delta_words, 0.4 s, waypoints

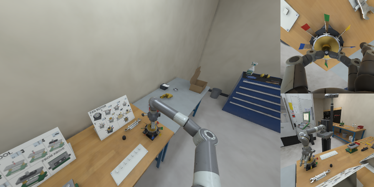R 114 755 612, 0 100 0, 3 0 100, 11, tips 0 -20 158, 30 107 169, 0 14 161, -30 106 171. Base. Camera 871, 0 54 84, 100 0 0

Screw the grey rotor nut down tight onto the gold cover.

R right 1 near 1 cw 51 close 11t500506497i500490505m500489494r500491505 B500500500
